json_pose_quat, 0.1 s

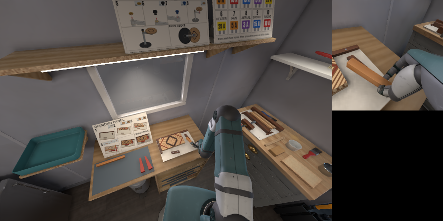R 531 50 60, 20 42 -89, 86 -51 -5, 5, tips 15 33 124, 16 61 125, 7 45 63. Base. Camera 20 190 942, 69 15 -70, 21 -98 0
{"arm": {"position": [0.531, 0.050, 0.060], "rotation": [0.137, -0.848, -0.474, -0.193], "gripper": 0.005, "thumb": [0.015, 0.033, 0.124], "index": [0.016, 0.061, 0.125], "middle": [0.007, 0.045, 0.063]}, "base": [0.000, 0.000, 0.000]}

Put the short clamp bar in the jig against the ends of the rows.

{"arm": {"position": [0.530, 0.052, 0.044], "rotation": [0.140, -0.850, -0.469, -0.197], "gripper": 0.000, "thumb": [0.016, 0.044, 0.120], "index": [0.017, 0.049, 0.121]}}
